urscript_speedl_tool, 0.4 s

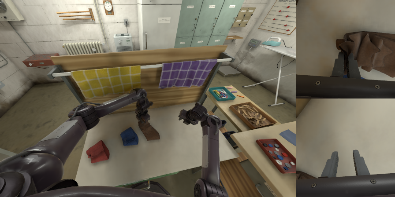R 249 613 393, -7 93 37, 87 24 -43, 30. L -47 663 418, -7 99 8, 68 11 -73, 6. Base. Head 9 45. Camera 1524, 0 71 71, 100 0 0

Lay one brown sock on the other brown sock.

speedl(in_tool([0.000, 0.000, 0.000, 0.00, 0.00, 0.00]), a=5) # right
rq_move(186) # right
speedl(in_tool([-0.003, 0.056, -0.043, 0.22, 0.00, 0.07]), a=5) # left
rq_move(245) # left
set_base([0.000, 0.000, 0.000])
set_head([0.00, 0.00])
